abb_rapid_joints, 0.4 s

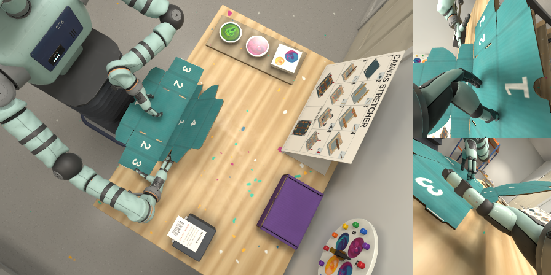R joints 50 27 -9 48 120 -109 -52, 558 -190 837, -3 30 -95, 0 95 30, 81, tips 103 15 34, 25 118 83, 4 129 85. L joints 58 28 -76 123 53 -122 92, 387 19 863, 27 34 -90, -80 60 -1, 68, tips 11 0 104, 14 -81 105, 3 -79 105. Torso joints 253. Base. Camera 726 -166 1902, -9 17 -98, 86 50 1
T_ROB_R: MoveAbsJ [50.2,27.0,-9.2,48.2,120.1,-109.2,-52.2], vmax, fine, tool0;
T_ROB_R: g_MoveTo 80.6;
T_ROB_R: Set_thumb [103.4,15.2,34.3];
T_ROB_R: Set_index [24.6,118.2,83.4];
T_ROB_R: Set_middle [3.6,129.1,85.5];
T_ROB_L: MoveAbsJ [58.2,28.1,-75.9,123.4,52.7,-121.7,92.3], vmax, fine, tool0;
T_ROB_L: g_MoveTo 67.5;
T_ROB_L: Set_thumb [11.3,0.0,104.1];
T_ROB_L: Set_index [13.6,-81.5,104.6];
T_ROB_L: Set_middle [2.9,-78.7,105.1];
Set_torso [252.6];
Set_base [0.0,0.0,0.0];

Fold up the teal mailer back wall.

T_ROB_R: MoveAbsJ [44.2,33.6,-11.8,67.1,122.8,-114.4,-41.8], vmax, fine, tool0;
T_ROB_R: Set_thumb [103.4,15.3,34.1];
T_ROB_R: Set_index [21.1,121.5,79.9];
T_ROB_R: Set_middle [3.7,129.3,85.3];
T_ROB_L: MoveAbsJ [58.3,28.1,-76.1,122.7,53.3,-121.0,91.7], vmax, fine, tool0;
T_ROB_L: g_MoveTo 65.8;
T_ROB_L: Set_thumb [12.3,-0.7,104.3];
T_ROB_L: Set_index [17.6,-78.6,105.5];
T_ROB_L: Set_middle [3.2,-78.2,105.2];
